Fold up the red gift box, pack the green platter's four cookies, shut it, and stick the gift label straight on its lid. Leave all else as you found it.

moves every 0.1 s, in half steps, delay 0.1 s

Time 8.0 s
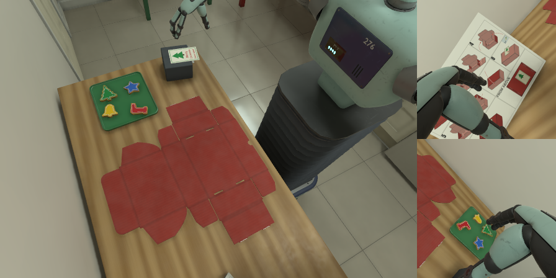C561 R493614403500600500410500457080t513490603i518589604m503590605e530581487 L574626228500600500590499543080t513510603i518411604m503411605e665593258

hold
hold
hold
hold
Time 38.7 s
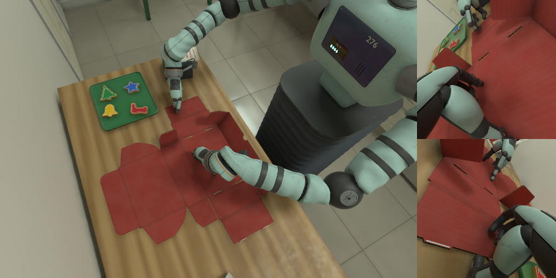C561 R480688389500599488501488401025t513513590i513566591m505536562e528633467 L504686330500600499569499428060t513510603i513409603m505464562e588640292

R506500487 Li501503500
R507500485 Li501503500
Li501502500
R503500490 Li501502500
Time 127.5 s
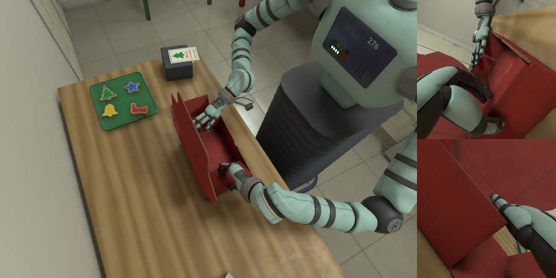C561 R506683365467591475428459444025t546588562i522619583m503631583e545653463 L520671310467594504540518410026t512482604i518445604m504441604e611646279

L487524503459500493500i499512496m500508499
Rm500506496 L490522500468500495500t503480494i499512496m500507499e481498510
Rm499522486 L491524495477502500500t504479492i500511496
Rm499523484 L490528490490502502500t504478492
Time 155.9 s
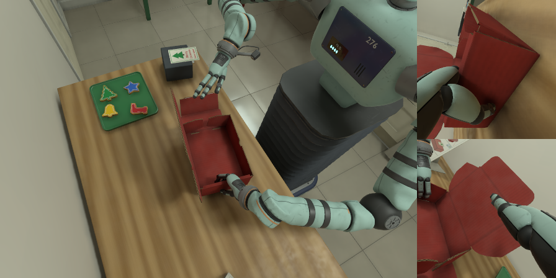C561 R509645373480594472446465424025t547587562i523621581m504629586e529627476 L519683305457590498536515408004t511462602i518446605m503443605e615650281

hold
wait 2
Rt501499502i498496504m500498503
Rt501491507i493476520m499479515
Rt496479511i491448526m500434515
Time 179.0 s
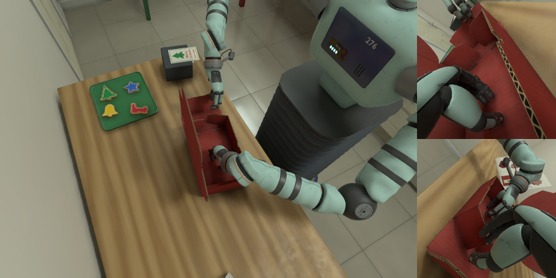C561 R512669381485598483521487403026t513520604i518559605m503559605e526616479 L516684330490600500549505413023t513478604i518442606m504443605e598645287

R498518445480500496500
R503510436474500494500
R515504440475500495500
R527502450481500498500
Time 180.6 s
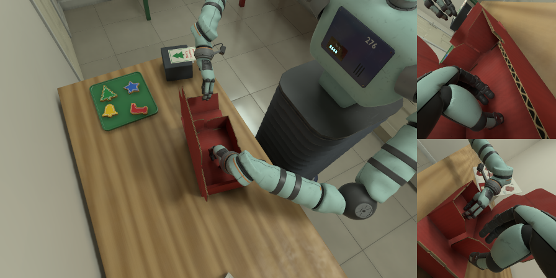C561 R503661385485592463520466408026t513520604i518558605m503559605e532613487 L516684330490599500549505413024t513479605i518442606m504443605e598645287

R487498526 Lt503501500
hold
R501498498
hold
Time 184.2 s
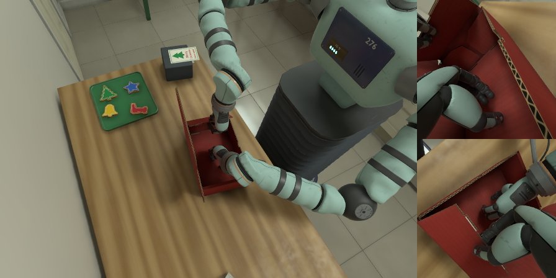C561 R510657352463580548518557419000t513531604i518542605m504544604e509598421 L516684330490599500549505413023t513478604i518442606m504443605e598645287

hold
R496496517491500498500t501510497i499493497
R491494534483500496500t500503499i500498499m500499499
R489494542478500495500t500499500i500501500m500501500
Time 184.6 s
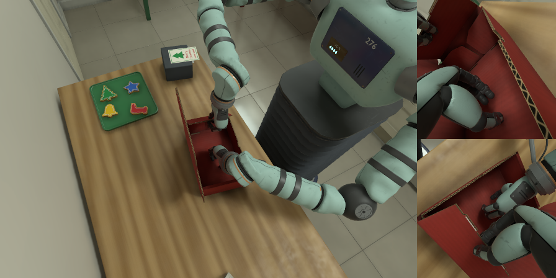C561 R509657355464582544518553417000t513531604i518541605m504543604e509598423 L516684330490599501549505413023t513478604i518442606m504443605e598645287

R489494545478500495500i500502501
R490494541477500494500t500499500i500503501m500503501
R489494535475500493500t500499500i500504501m500503501 Lt503503501
R491492534472500493500t500495500i500508500m500507500
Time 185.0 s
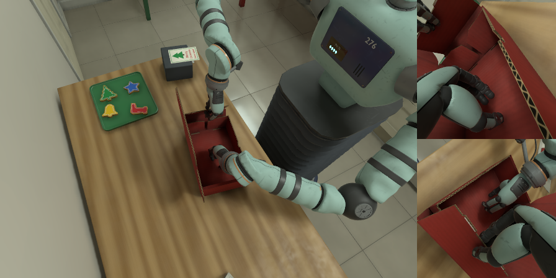C561 R507656363467590529520536409003t513529604i518543606m504545605e508601441 L516684330490599500549505413023t513479604i518442606m504443605e598645287

R491486536468500492500t500489500i500517500m500512500
R490472544458504494500t500484500i500519500m500516500
R488466550448510497500t500483500i500520499m500518500e551516618
R485488550447520506500t500489500m499512500e563528613
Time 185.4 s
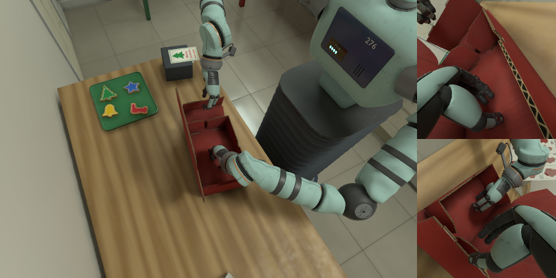C561 R505652371472596502519508402030t513517604i518559606m504559605e513604461 L516684330490599500549505413023t513479605i518442606m504443605e598645287

R484514549451532517500t500496500e573548598
R486528546452540521500 Lt503503500
R489532540454540522500m500501500
R491536536452536521500
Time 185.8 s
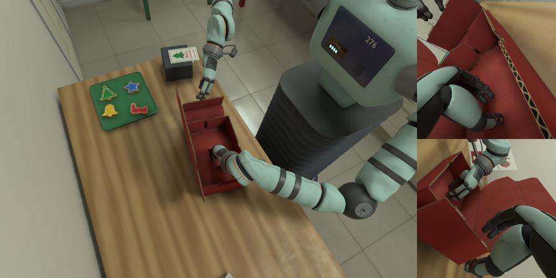C561 R501654381458588476497472404046t512510604i518568605m503568605e529613483 L516684330490599500549505413024t512479604i518442606m504443605e598645287

R491538536448534520500
R494544533446524516500
R498550522447512514500
R505550497458506510500
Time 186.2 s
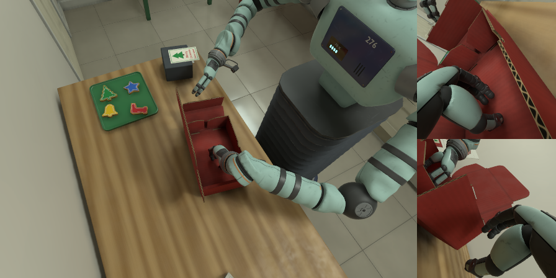C561 R499662387442568455485437424046t512510604i518569605m503568605e557640490 L516685330490599500549505413024t512480604i518442606m504443605e598645287

R513542472474504507500 Lt504502502
R514528457486502504500
R512516453
R512512456
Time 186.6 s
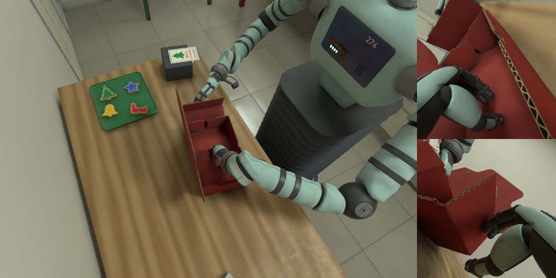C561 R501670381438556445487424437046t512510604i518569605m503568605e572656480 L516684330490599500549505413024t512479605i518442606m504443605e598645287

R510508462501498498500
R506494467503492497500
R505480471508484493500
R508474468514468489500
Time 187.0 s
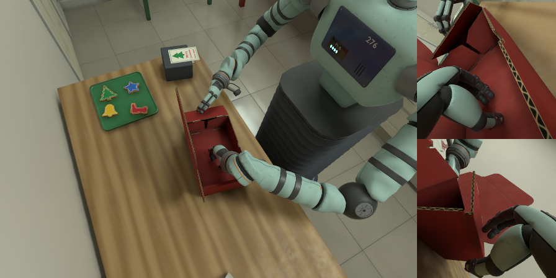C561 R503670373441558443488425435046t512510604i518569605m503568605e571659474 L516684330490599500549505413023t512479605i518442606m504443605e598645287

R509478464520452485500
R509484464527450483500
R508490465534454484500 Lt504503500
R509494464540458486500
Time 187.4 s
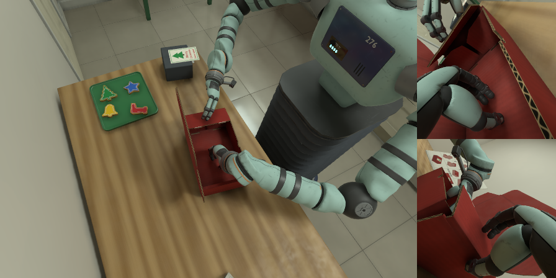C561 R506667365467572439505437422047t512509604i518569605m503568605e540638479 L516684330490600500549505413024t513479605i518442606m504443605e598645287

R509498461549468491500t501501500
R505500468547478497500
R501498486527490499500 Lt503502501
Lt503502501
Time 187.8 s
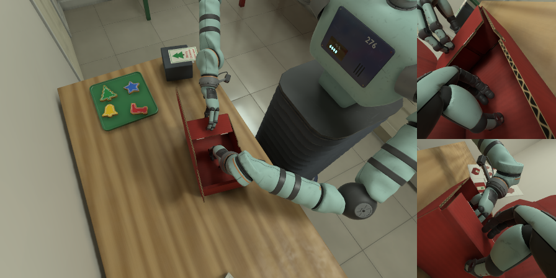C561 R507668359482589459519463409047t513509604i518569605m503568605e514605463 L516685330490600500549505413024t513479604i518442606m504443605e598645287

R502498501503498500500t500502500
hold
R501498498
Rt500502500
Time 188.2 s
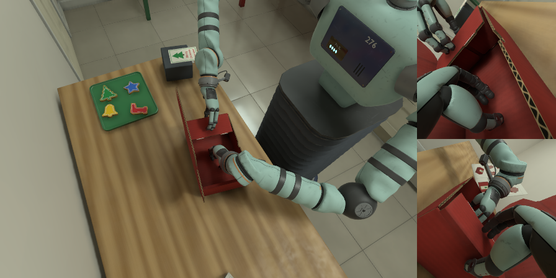C561 R508668359482590461520464409047t513509604i518569605m503568605e513601460 L516684330490599500549505413024t513479604i518442606m504443605e598645287

R502502494507500503500t500501500i500495500m500496500
R502512488525502510500i500490500m500490500
R500522487540502517500i500488500m500488500
R496522492545502521500t500501500i500494500m500489500
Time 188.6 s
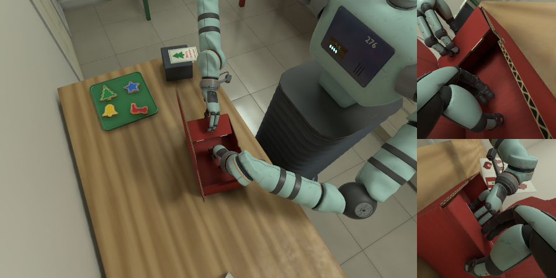C561 R507670358477593472521477405042t513509604i518564605m503562605e511598456 L516684330490599500549505413024t513479604i518442606m504443605e598645287

R494518495544502522500i500504500m500489500
R493516499539500521500t500511499i500497499m500501499
R493514502530500517500t501523496i499488497m500500498
R492512504518500512500t501518498i499488498
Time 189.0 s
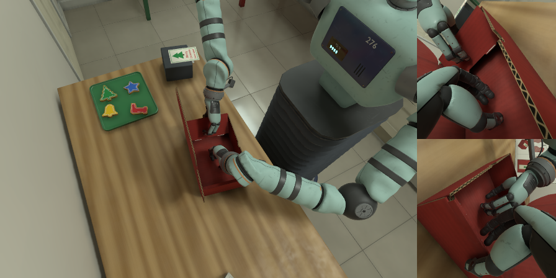C561 R506675358462593501521509403032t513513604i518560605m503555605e508587439 L516684330490599500549505413023t513478604i518442606m504443605e598645287

R495510503504498508500t501515497i500489498m500495499
R495512503491498505500t500514497i500491498m500495500 Lt504503502
R495514506482500501500t500515497i500490498m500495500
R495516506473500496500t501516496i500490497m500496499
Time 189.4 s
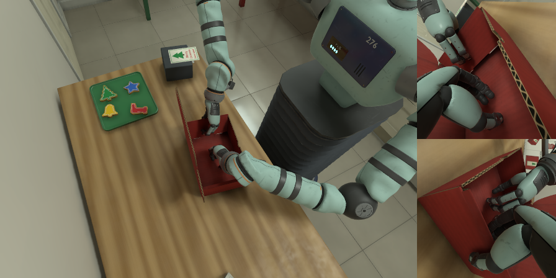C561 R504677359457590500521511403019t513520603i518552604m503551603e508588437 L516684330490599500548505413023t512479605i518442606m504443605e598645287

R495516509467500494500t502518495i500489497m500495499 Lt504503501
R494516511465500492500t503519495i499489497m500495499
R494516511471500495500t503519495i499489497m500495499
Rt504519494i499488496m500493498
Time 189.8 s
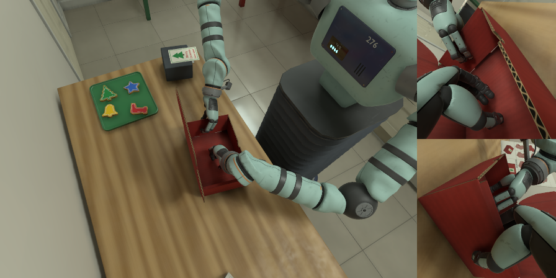C561 R504678360461590479521487403012t511525603i517549604m503549604e510601452 L516684330490599500549505413023t512479605i518442606m504443605e598645287

R495510503496500499500t505519494i500486495m501491497 Lt505503500
Rt506519493i500485494m501489496
hold
Rt506520493i498486494
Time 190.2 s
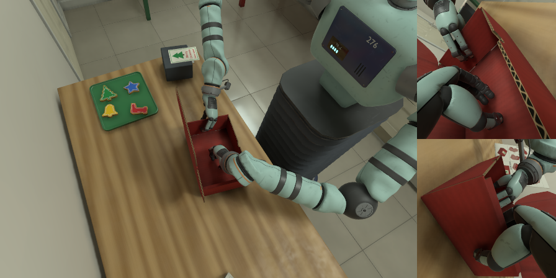C561 R504679361462589476521483404007t511527602i520546604m504548604e512605456 L516684330490599500548505413023t512479604i518442606m504443605e598645287

Rt506521492i497486494m500490496
hold
hold
hold
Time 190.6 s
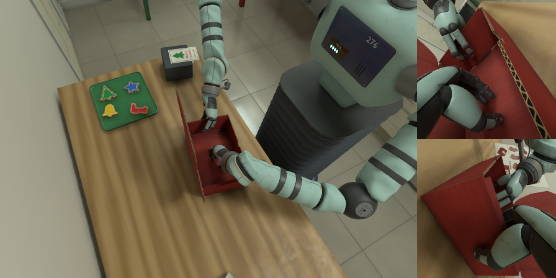C561 R504679361462589476521483404005t512528602i522545604m503547604e512605456 L516684330490599500548505413024t512479604i518442606m504443605e598645287

R499512502493500497500t506519493i495488494
R497514503485500496500t506518493m501492495 Lt505504501
R497516503490500497500t503519493i495491495m501494497
R497516503t504518493 Lt506504501
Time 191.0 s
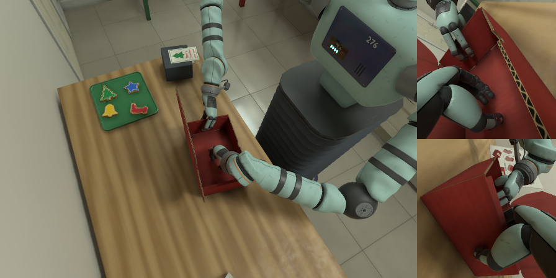C561 R504679361463588471521477405005t511529602i520545604m504547604e514609459 L516684330490599500548505413024t512479604i518442606m504443605e598645287

R497514500498500499500i497490495
Rt505515494m500493497 Lt506503501
hold
hold
R496514499t505512497i500491497m500494498
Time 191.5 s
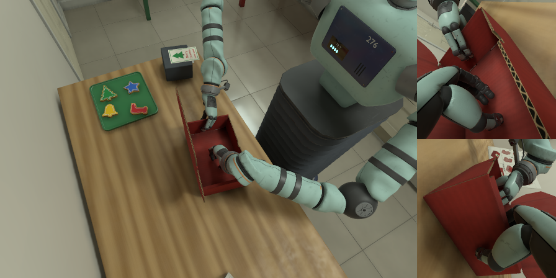C561 R504679362463588470521476405004t510530601i517546604m504548604e514610460 L516684330490599500548505413024t512479604i518442606m504443605e598645287

R496518499501500498500t504509498i501493497m500495498 Lt507503501
R496520499503500500500t504508499i501494498
R497518500503500500500t504507499m500496499
R499514502503500500500t504507499i499495499
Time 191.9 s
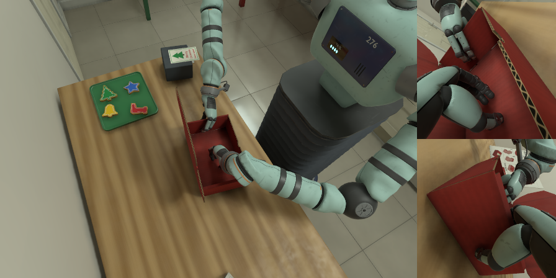C561 R503681361463588471521477405005t510529602i518546604m504548604e514611459 L516684330490599500548505413024t513479604i518442606m504443605e598645287

R499514502504500501500t504506499m500497499
R499514502504500501500t504506498i499495498
R499516502506500499500
R497518503507500501500
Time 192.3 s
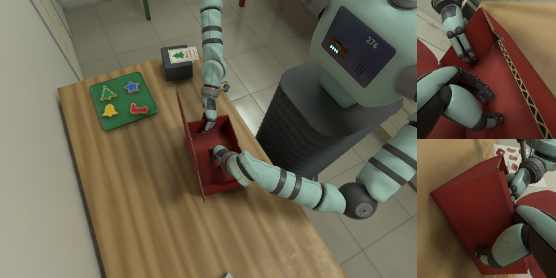C561 R503682361463589473521480404006t510529603i517546604m504548605e514610458 L516684330490599500548505413023t513479604i518442606m504443605e598645287

R499518504506500502500t504505499
R499518504506500502500i500497499
R499520504506500502500t503507499i500495499m500496499
R498520506505500504500 Lt505505501
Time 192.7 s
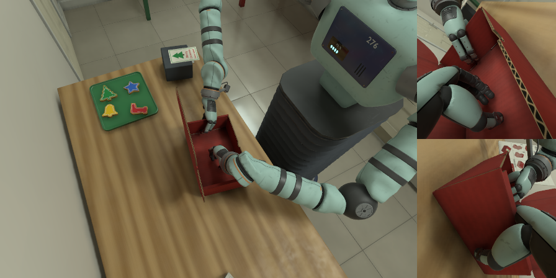C561 R504683361462590479521486403005t511529603i517546604m504547604e512608455 L516684330490599501548505413023t513478604i518442606m504443605e598645287

R498522506505498504500m500495499
R499522504
R497522503
R496522505
